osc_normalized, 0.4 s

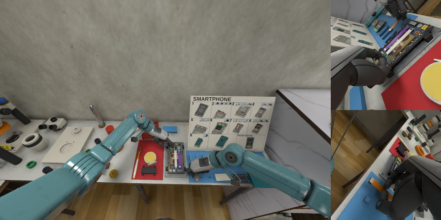R 355 -135 15, 9 1 -100, 0 100 1, 1, tips 17 35 107, 18 58 108, 7 44 66. L 490 35 30, 0 -3 -100, 5 100 -3, 0, tips 33 -78 95, 29 -110 122, 5 -40 64. Base. Camera 128 3 647, 72 2 -70, 3 -100 0

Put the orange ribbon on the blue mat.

[-0.004, -0.010, -0.089, 0.000, 0.000, 0.000, 0.95, -0.002, -0.032, 0.009, -0.004, 0.023, 0.011, 0.000, 0.000, 0.000, 0.000, 0.000, 0.000, 0.000, 0.000, 0.000, 1.00, 0.000, 0.000, 0.000, 0.000, 0.000, 0.000, 0.000, 0.000, 0.000, 0.000, 0.000, 0.000]
